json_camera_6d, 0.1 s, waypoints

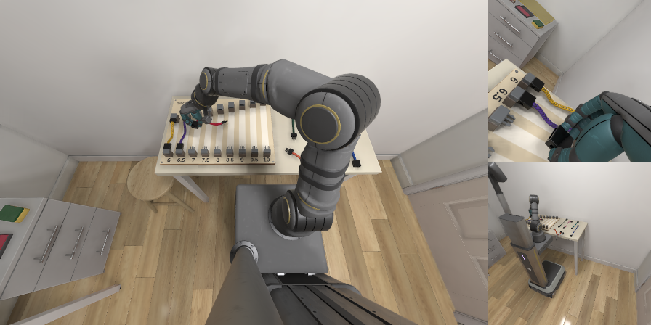R -182 -144 602, 0 41 91, -97 -22 10, 21, tips 13 21 105, 18 54 106, 3 54 104. Base. Head 0 66. Camera 1415, 0 -41 -91
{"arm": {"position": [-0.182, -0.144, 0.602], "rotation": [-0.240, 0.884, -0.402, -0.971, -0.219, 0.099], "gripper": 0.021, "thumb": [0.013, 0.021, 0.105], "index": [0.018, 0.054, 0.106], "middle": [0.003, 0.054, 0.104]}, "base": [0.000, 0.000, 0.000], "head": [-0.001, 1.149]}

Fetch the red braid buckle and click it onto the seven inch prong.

{"arm": {"position": [-0.202, -0.111, 0.628], "rotation": [-0.042, 0.909, -0.414, -0.999, -0.041, 0.011], "gripper": 0.006, "thumb": [0.015, 0.041, 0.098], "index": [0.017, 0.043, 0.102], "middle": [0.004, 0.045, 0.100]}, "base": [0.000, 0.000, 0.000], "head": [0.010, 1.141]}
